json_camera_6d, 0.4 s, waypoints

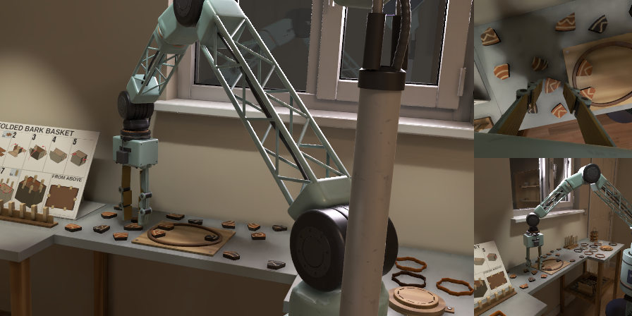R -313 173 1724, -4 98 21, 78 16 -60, 59. Base. Camera 586, 5 -98 -21
{"arm": {"position": [-0.313, 0.173, 1.724], "rotation": [0.618, -0.135, 0.774, 0.785, 0.161, -0.598], "gripper": 0.059}, "base": [0.000, 0.000, 0.000]}

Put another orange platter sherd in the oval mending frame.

{"arm": {"position": [-0.315, 0.189, 1.726], "rotation": [0.619, -0.134, 0.774, 0.784, 0.161, -0.600], "gripper": 0.059}, "base": [0.000, 0.000, 0.000]}
